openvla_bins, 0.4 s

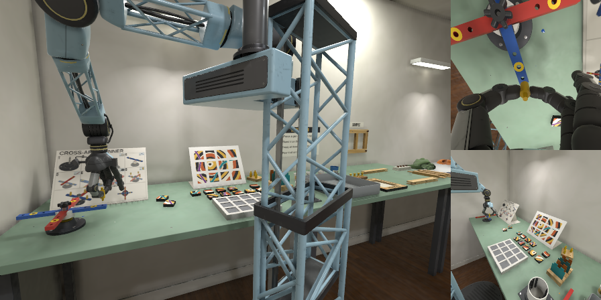R -498 182 832, 0 99 16, -5 -16 99, 11, tips 0 -20 157, 30 97 176, 0 14 159, -30 96 176. Base. Camera 392, 0 -99 -12

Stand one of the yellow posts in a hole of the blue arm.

112 137 118 129 126 128 0 128 128 128 128 128 128 128 128 128 128 128 128 128 128 128
